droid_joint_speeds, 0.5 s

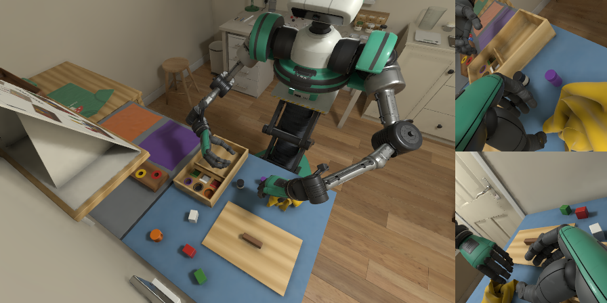R joints 27 35 -16 97 94 -53 22, 535 -94 944, -17 92 -35, 98 18 0, 33, tips 15 23 125, 21 71 125, 4 71 125, -12 71 122, -28 73 109. L joints 72 33 -66 71 102 -77 -72, 541 99 853, 0 -1 -100, 20 98 -1, 36, tips 15 -21 125, 21 -73 125, 4 -72 125, -12 -73 122, -28 -75 109. Torso joints 238. Base. Camera 919 162 1534, -53 -36 -77, -53 85 -3

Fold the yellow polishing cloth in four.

[0.00, 0.00, 0.00, 0.00, 0.00, 0.00, 0.00, 0.65, 0.000, 0.000, 0.000, 0.000, 0.000, 0.000, 0.000, 0.000, 0.000, 0.000, 0.000, 0.000, 0.000, 0.000, 0.000, -0.09, -0.05, -0.01, -0.10, -0.04, 0.07, -0.10, 0.63, 0.000, 0.000, 0.000, 0.000, 0.000, 0.000, 0.000, 0.000, 0.000, 0.000, 0.000, 0.000, 0.000, 0.000, 0.000, 0.000, 0.000, 0.000, 0.000]
